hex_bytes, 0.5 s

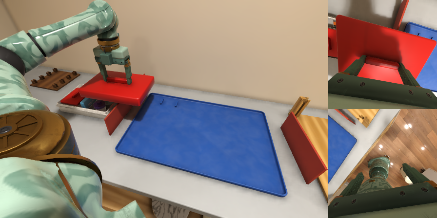R 322 168 -23, 0 100 0, 62 0 -78, 110. L -180 306 542, 1 100 -1, 97 -1 -26, 89. Base. Head 52 40. Camera 460, 0 64 76, 100 0 0

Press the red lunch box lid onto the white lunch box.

8008008008008008000008043217F08047FE7E5471800800800800800
